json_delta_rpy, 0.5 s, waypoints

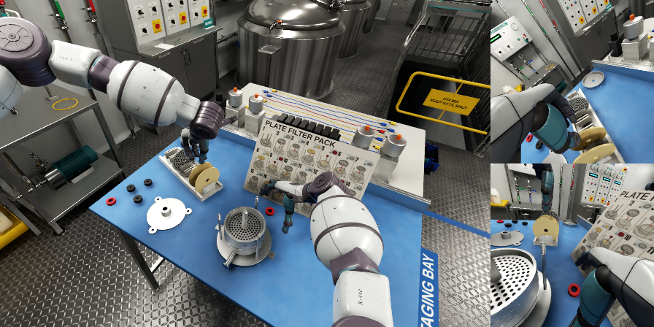R 768 -318 46, -28 23 -93, 64 77 0, 119, tips 21 -28 143, 30 144 145, 6 144 146. L 767 1 164, 0 -1 -100, -30 -95 1, 20, tips 21 -38 154, 30 -78 154, 6 -78 155. Base. Camera 243 -471 773, 65 34 -68, 48 -88 2

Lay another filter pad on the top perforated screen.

{"right": {"position": {"x": -0.5, "y": 0.3, "z": -0.6}, "thumb": {"thumb_x": -0.6, "thumb_y": -0.2, "thumb_z": 0.3}, "index": {"index_x": -0.5, "index_y": -0.5, "index_z": 0.5}, "middle": {"middle_x": 0.0, "middle_y": -1.0, "middle_z": 0.0}}, "left": {"position": {"x": 0.7, "y": 1.7, "z": -2.4}, "rotation": {"roll": 0.6, "pitch": -0.3, "yaw": 0.0}, "thumb": {"thumb_x": 0.1, "thumb_y": 0.0, "thumb_z": 0.1}, "index": {"index_x": 0.0, "index_y": -0.2, "index_z": 0.0}}, "base": {"forward": -0.1, "left": 0.0, "turn_left": 0.0}}
